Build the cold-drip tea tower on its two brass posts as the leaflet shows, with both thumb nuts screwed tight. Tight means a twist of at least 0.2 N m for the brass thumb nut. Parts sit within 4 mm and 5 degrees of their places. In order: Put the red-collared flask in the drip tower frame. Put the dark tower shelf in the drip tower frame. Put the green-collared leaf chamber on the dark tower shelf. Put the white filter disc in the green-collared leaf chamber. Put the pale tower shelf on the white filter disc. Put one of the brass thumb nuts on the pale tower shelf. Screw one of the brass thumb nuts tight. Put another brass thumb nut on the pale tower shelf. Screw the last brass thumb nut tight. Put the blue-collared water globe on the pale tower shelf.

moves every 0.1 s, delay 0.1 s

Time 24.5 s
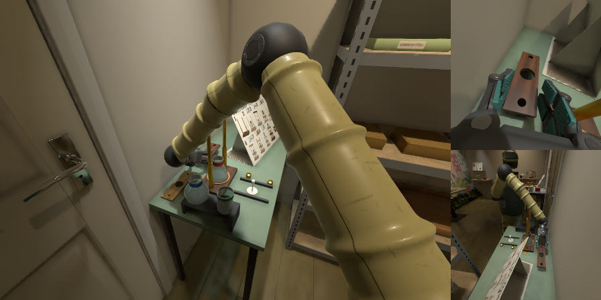C534 R477626440533552579592500461057e525513345 E497533

R497445481500502499500
R496444480500503499500e506465473
R496444479500503500500e507466472
R499444479
R503445479500500500500
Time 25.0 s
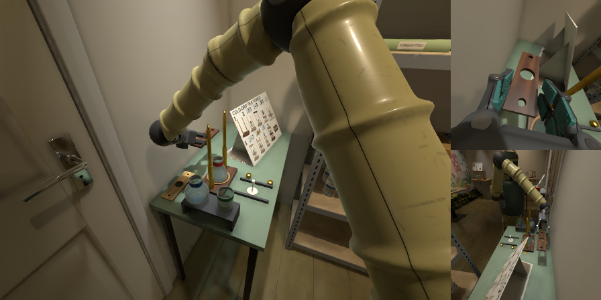C534 R475594428536552577590500457057e532491328 E497533

R507446478500497499500
R511447478500496499500
R515447477500494500500
R519449476500493500500
R522456473500495500500
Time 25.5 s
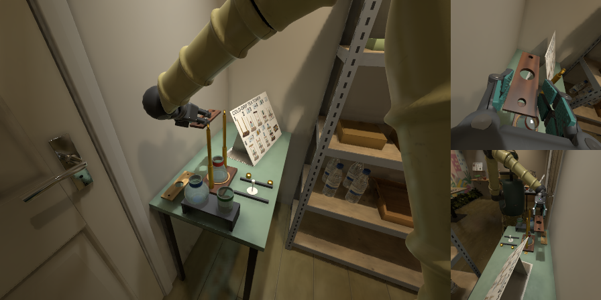C534 R481568416530552580594500465057e546478315 E497533

R524465471e533479466
R524482472500503500500e519485472
R521496475500507500500
R513502486500506499500
hold
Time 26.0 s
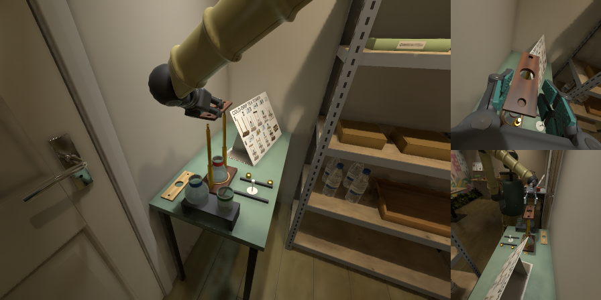C534 R493556402532551580593500463057e561467299 E497533

hold
hold
hold
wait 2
R498501496
R497503492500500501500
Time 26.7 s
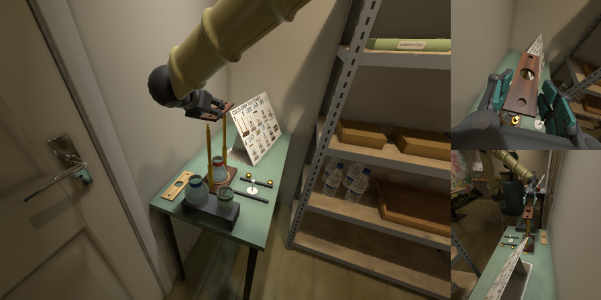C534 R493557402533551579592499462057e560467299 E497533

R496505489
R496508489500501501500
R497511492
R498512497
R500511500
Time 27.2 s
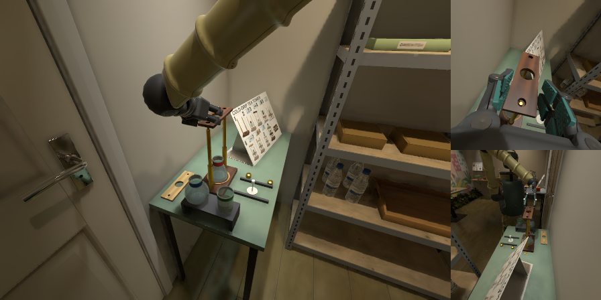C534 R491561397533552579592501461057e558467298 E497533

R500508500
R499506500500499500500
R498505500
R500503501
R501502500
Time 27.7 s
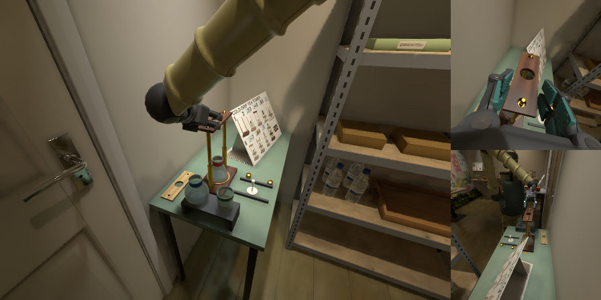C534 R491565397533552579592501461057e557468300 E497533

R502501500500501500500
R502501499
R500501499
R499501499500500500500
R499500500500499500500
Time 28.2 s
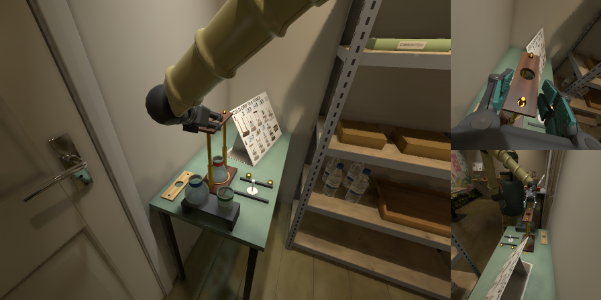C534 R491565397533552579592501461057e557468300 E497533

R499500501
R500501501
R501501501
R501502500
R500503499
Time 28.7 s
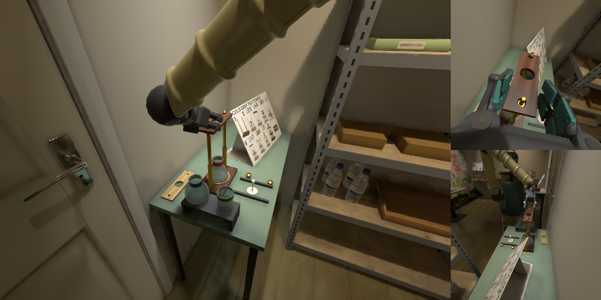C534 R491566397532552579592501462057e557468301 E497533

R499502499500501499500
hold
R500499500500500500500
hold
hold
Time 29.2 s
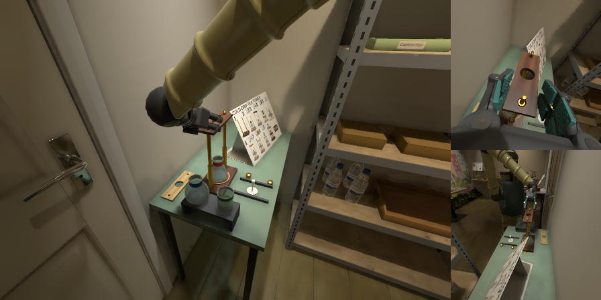C534 R491566397533552579592501461057e556468301 E497533

hold
R500508500
R500518500
R500529500
R500535500
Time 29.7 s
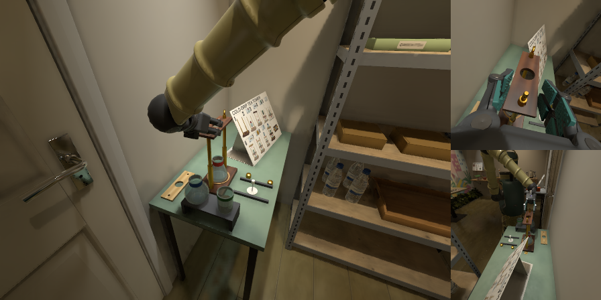C534 R491572397533552579592501461057e555469303 E497533

R500539499
R499540499
R500540499
R500538500e482514518
R500532500e484513515
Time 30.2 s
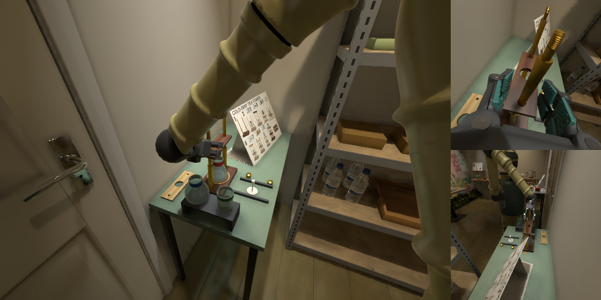C534 R491595397533551579592501461057e544477315 E497533

R499525499e488511512
R500516499e493507508
R500509500
R500503500
hold
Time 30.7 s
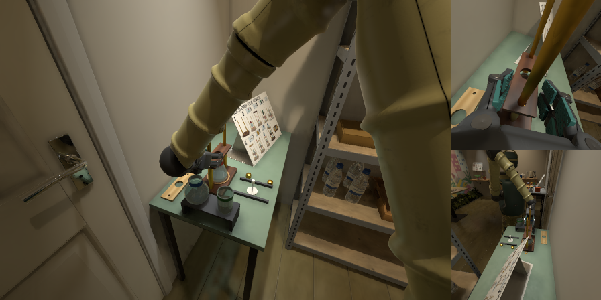C533 R491603397533551579592501461057e540481319 E497533

hold
R500502500500500500513
hold
hold
hold
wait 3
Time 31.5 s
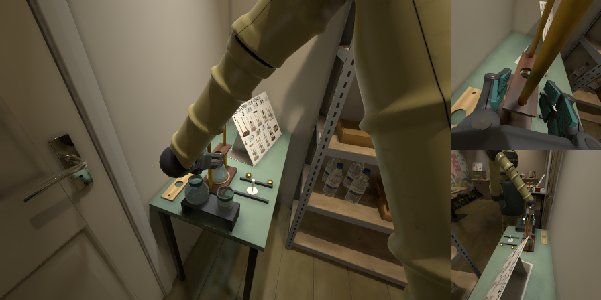C534 R491604397533551579592500461069e540481319 E497533

hold
hold
hold
R497496493
R495492486
R492487476
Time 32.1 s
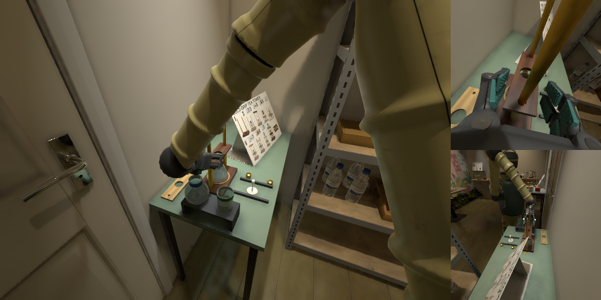C534 R491603396533551579592501461070e540480318 E497533

R492484467499500500500
R498485458499501501500
R506488452499501501510
R514492448498502500500e510482472
R520497447497503500500e510483473
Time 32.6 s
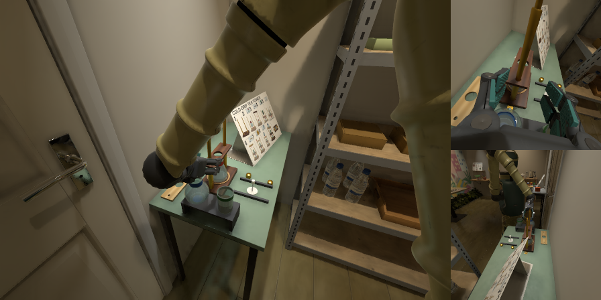C534 R489596377533552579592501461076e542473307 E497533

R521509451497504501500
R519522458497506501500
R513535467495505501500
R506539474494503502500
R503526485
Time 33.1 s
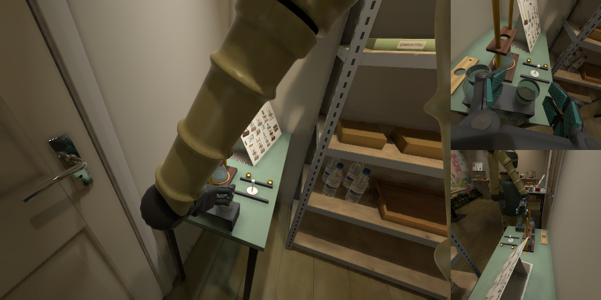C534 R498603352537557574589501455080e541470302 E497533

R502509495498501500500
hold
hold
hold
R499500500
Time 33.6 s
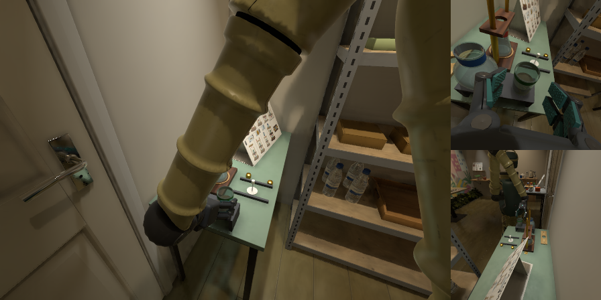C534 R499610349537560571589500454080e538472305 E497533

hold
hold
R502504505
R505508510
R507513516
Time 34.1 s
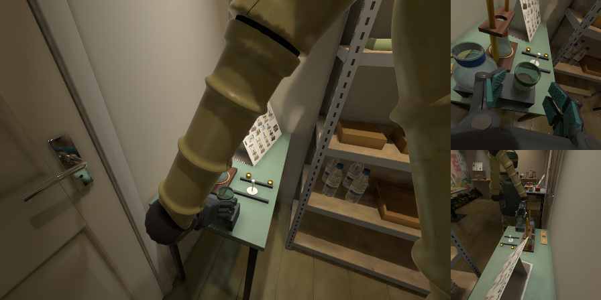C533 R500611350537560571589500454080e538473306 E497533

R509517520
R509517520
R508516517
R506511512
R504507507
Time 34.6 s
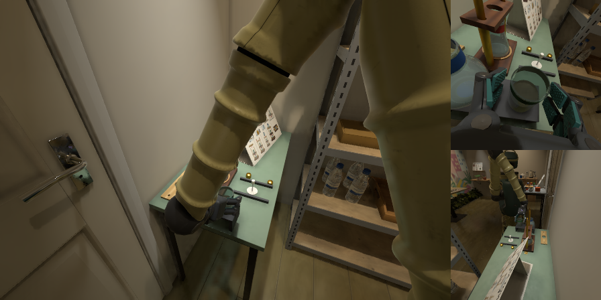C534 R504620360537560571588500453080e538478314 E497533

R502502503
hold
hold
R500500500500500500460
R500500500500500500460
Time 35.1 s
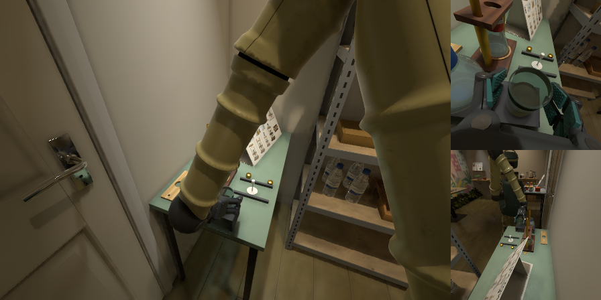C534 R505621361537560571589500454078e538479316 E497533

R500500500500500500460
R500500500500500500460
R500500500500500500490
R500500500500500500490
R500500500500500500490
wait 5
R500492500
R500483501500499500500
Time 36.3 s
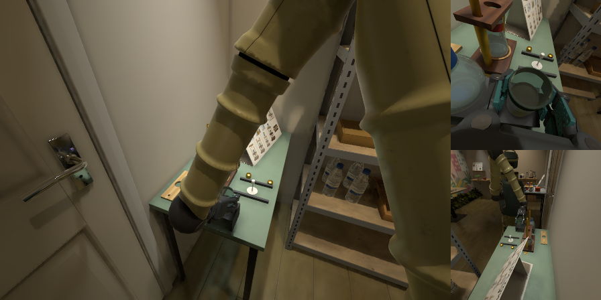C534 R505621361537560571589500454055e538479316 E497533

R502474507500495500500
R504469515500491500500
R509470529500483500500
R512475541500475500500
R511478545500471501500e576500494
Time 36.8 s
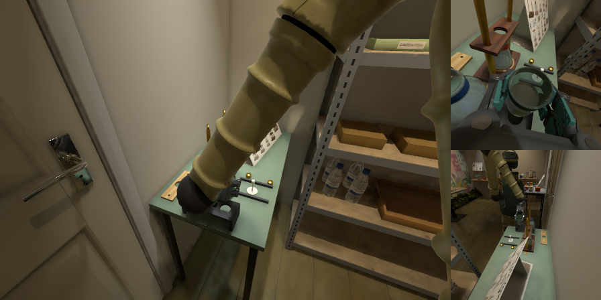C534 R507607369527560575594499467055e555473309 E497533

R507478544500470501500e576506494
R500478541501469500500e572512495
R495480539501468500500e565517497
R493481538500467500500e556518499
R491481537500467500500e545518501
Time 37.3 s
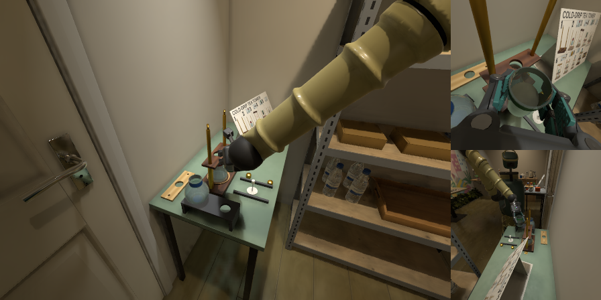C534 R509596392482560578597499522055e593476306 E497533

R486485535500468501500e530519509
R479491532500470501500
R474498526500477500500
R474503518500484500500
R482503508501491501500
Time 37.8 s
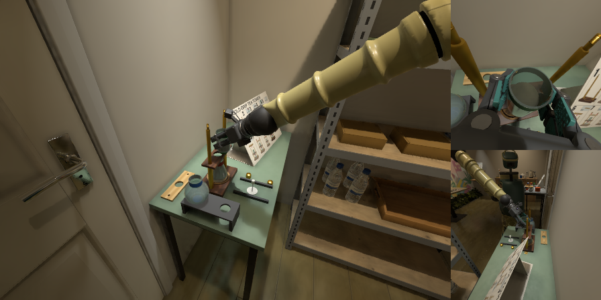C534 R498590411443561555570500572055e603486315 E497533

hold
hold
R499500500
R498500500
hold
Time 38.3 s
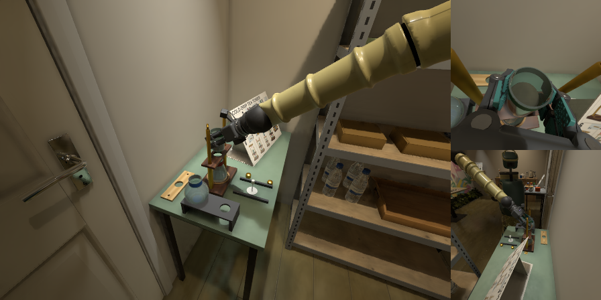C534 R496591412440560553566500575055e605489317 E497533

hold
hold
hold
R499505500
R499510501
R499514501
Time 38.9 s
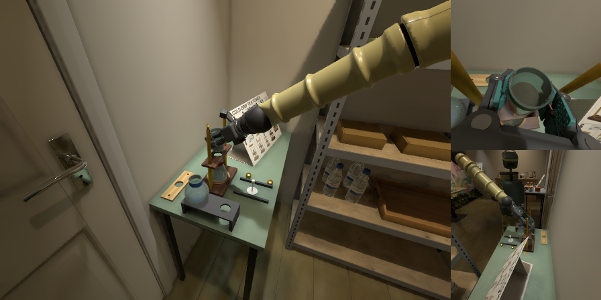C534 R495593412440560553566500575055e605490319 E497533

R500514500
R500511499
R500507500
hold
R500501500
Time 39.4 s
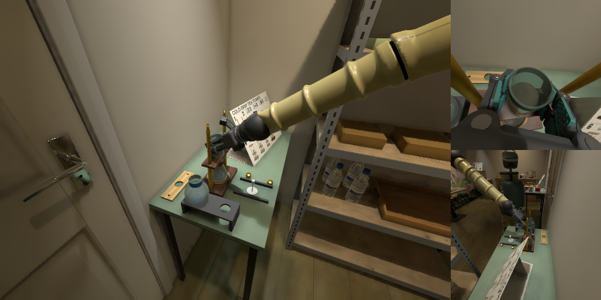C534 R495598412440560553566500575055e607494322 E497533

hold
hold
R499501500500500499513
hold
hold
hold
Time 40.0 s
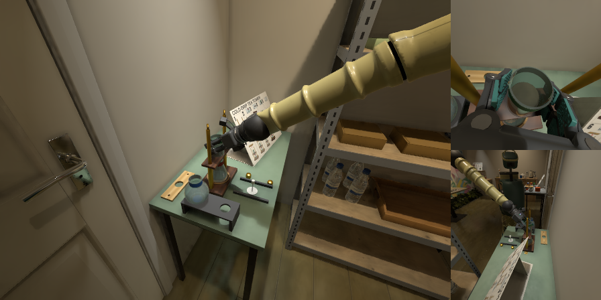C534 R495599412440560553566499575067e606494322 E497533

hold
hold
R505498495
R511497490
R520494483
